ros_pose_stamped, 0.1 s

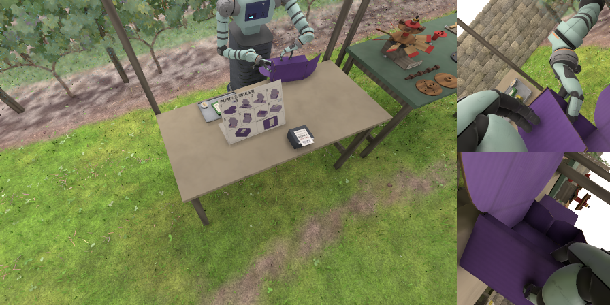R 484 -15 870, 97 5 -26, -4 100 4, 3, tips 14 45 100, 17 60 105, 4 61 104. L 491 82 959, 0 -13 -99, 4 99 -13, 48, tips 14 -9 103, 18 -70 106, 3 -70 105. Base. Camera 1732 -687 1964, -51 13 -85, 29 96 -3
right_pose: {position: {x: 0.4841, y: -0.0149, z: 0.8700}, orientation: {x: -0.005, y: 0.792, z: 0.028, w: 0.609}}
right_gripper: {position: 0.0035}
right_thumb: {thumb_x: 0.0140, thumb_y: 0.0447, thumb_z: 0.1003}
right_index: {index_x: 0.0171, index_y: 0.0601, index_z: 0.1047}
right_middle: {middle_x: 0.0035, middle_y: 0.0614, middle_z: 0.1040}
left_pose: {position: {x: 0.4915, y: 0.0824, z: 0.9593}, orientation: {x: 0.021, y: 0.998, z: -0.064, w: 0.001}}
left_gripper: {position: 0.0480}
left_thumb: {thumb_x: 0.0141, thumb_y: -0.0095, thumb_z: 0.1025}
left_index: {index_x: 0.0182, index_y: -0.0702, index_z: 0.1058}
left_middle: {middle_x: 0.0033, middle_y: -0.0699, middle_z: 0.1052}
base: {forward: 0.0000, left: 0.0000, turn_left: 0.000}

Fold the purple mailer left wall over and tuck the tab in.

right_pose: {position: {x: 0.4850, y: -0.0125, z: 0.8692}, orientation: {x: -0.009, y: 0.793, z: 0.030, w: 0.608}}
right_gripper: {position: 0.0000}
right_thumb: {thumb_x: 0.0161, thumb_y: 0.0630, thumb_z: 0.0892}
right_index: {index_x: 0.0170, index_y: 0.0454, index_z: 0.1005}
right_middle: {middle_x: 0.0036, middle_y: 0.0599, middle_z: 0.1035}
left_pose: {position: {x: 0.4932, y: 0.0848, z: 0.9775}, orientation: {x: 0.020, y: 0.997, z: -0.071, w: 0.001}}
left_gripper: {position: 0.0649}
left_thumb: {thumb_x: 0.0151, thumb_y: 0.0005, thumb_z: 0.1036}
left_index: {index_x: 0.0182, index_y: -0.0779, index_z: 0.1058}
left_middle: {middle_x: 0.0033, middle_y: -0.0777, middle_z: 0.1051}
